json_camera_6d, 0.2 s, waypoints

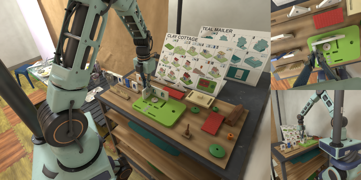R 62 -10 836, 11 79 60, 75 34 -58, 8. Base. Camera 598, -11 -79 -61
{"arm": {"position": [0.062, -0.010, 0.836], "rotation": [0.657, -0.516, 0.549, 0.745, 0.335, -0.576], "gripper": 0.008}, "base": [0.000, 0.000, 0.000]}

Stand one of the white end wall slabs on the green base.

{"arm": {"position": [0.062, -0.005, 0.839], "rotation": [0.657, -0.516, 0.549, 0.745, 0.336, -0.576], "gripper": 0.000}, "base": [0.000, 0.000, 0.000]}
